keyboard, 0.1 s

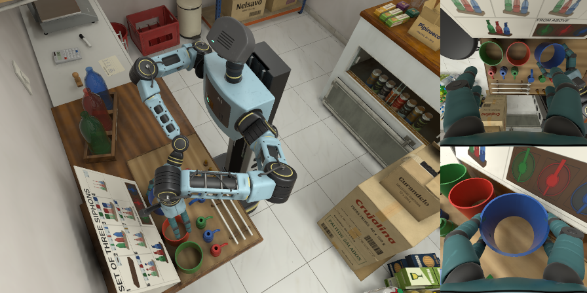R -153 1078 449, -28 58 -77, -94 0 34, 91, tips 19 -52 131, 19 55 132, -19 52 131, -19 -50 132. L -86 876 310, 0 100 0, -50 0 87, 112, tips 19 66 131, 19 -66 131, -19 -66 131, -19 66 131. Base. Camera 1165, 5 84 54, 100 -7 0

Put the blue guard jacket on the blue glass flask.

R> a8 r13 w18 e2 x15
